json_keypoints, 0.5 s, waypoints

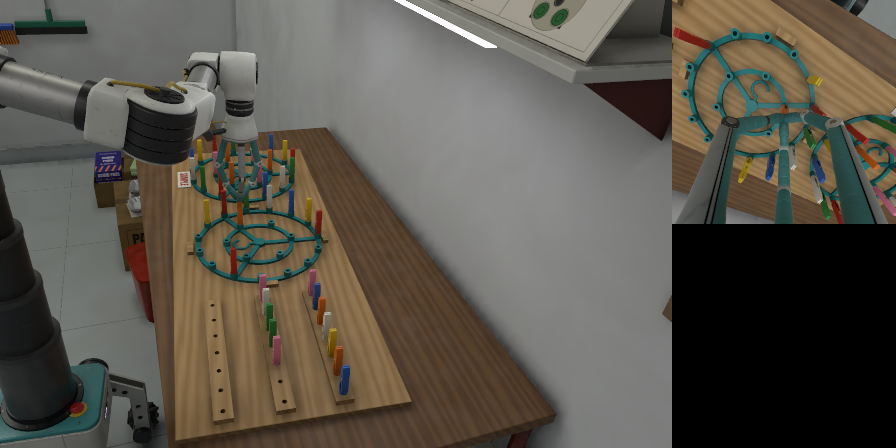R 528 21 109, -3 -3 -100, -1 100 -3, 0, tips 0 -6 199, 5 3 199, -5 3 199. Base. Camera 436 -1111 769, 24 81 -54, 97 -24 7
{"arm": {"points": [531.8, 25.2, 228.6, 528.3, 11.2, 109.1, 528.1, 31.2, 108.4], "thumb": [0.0, -6.4, 199.5], "index": [5.2, 3.0, 199.0], "middle": [-5.5, 3.1, 198.9]}, "base": [0.0, 0.0, 0.000]}

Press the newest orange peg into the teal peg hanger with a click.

{"arm": {"points": [530.7, 25.3, 206.0, 527.3, 11.1, 86.4, 527.1, 31.3, 85.8], "thumb": [0.0, -4.0, 198.8], "index": [2.8, 1.6, 198.2], "middle": [-2.1, 1.2, 197.7]}, "base": [-0.1, 0.0, 0.000]}
